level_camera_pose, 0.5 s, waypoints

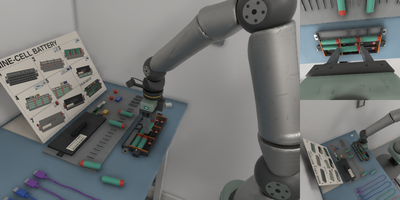R 39 526 656, 0 100 0, 36 0 93, 64. Camera 1379, 4 54 84, 100 -8 0
R510631414500600500536500593064

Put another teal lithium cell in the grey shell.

R510632414500600500536500593055
